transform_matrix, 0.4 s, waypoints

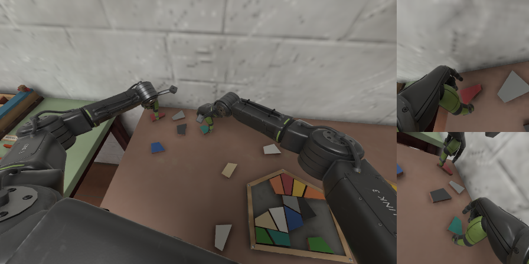R 562 146 42, 1 0 -100, 62 78 0, 41, tips 15 8 125, 15 85 125, 6 44 74, -10 41 66, -21 39 59. L 569 398 41, 0 0 -100, -77 -64 -1, 46, tips 15 -5 124, 15 -88 125, 6 -44 74, -10 -40 66, -22 -39 60. Base. Camera 96 27 604, 58 19 -79, 31 -95 0
right matrix: -0.784 0.621 0.005 0.562 0.621 0.784 -0.001 0.146 -0.005 0.003 -1.000 0.042; gripper: 0.041; thumb: 0.015 0.008 0.125; index: 0.015 0.085 0.125; middle: 0.006 0.044 0.074; ring: -0.010 0.041 0.066; little: -0.021 0.039 0.059
left matrix: 0.641 -0.768 0.004 0.569 -0.768 -0.641 0.005 0.398 -0.001 -0.006 -1.000 0.041; gripper: 0.046; thumb: 0.015 -0.005 0.124; index: 0.015 -0.088 0.125; middle: 0.006 -0.044 0.074; ring: -0.010 -0.040 0.066; little: -0.022 -0.039 0.060
base: 0.000 0.000 0.000

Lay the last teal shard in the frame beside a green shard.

right matrix: -0.784 0.620 0.008 0.562 0.620 0.784 0.000 0.146 -0.006 0.004 -1.000 0.042; gripper: 0.042; index: 0.015 0.086 0.125; middle: 0.006 0.044 0.073; ring: -0.010 0.041 0.065
left matrix: 0.640 -0.768 0.004 0.568 -0.768 -0.640 0.005 0.398 -0.001 -0.006 -1.000 0.040; middle: 0.007 -0.044 0.074; ring: -0.010 -0.040 0.065; little: -0.021 -0.039 0.060
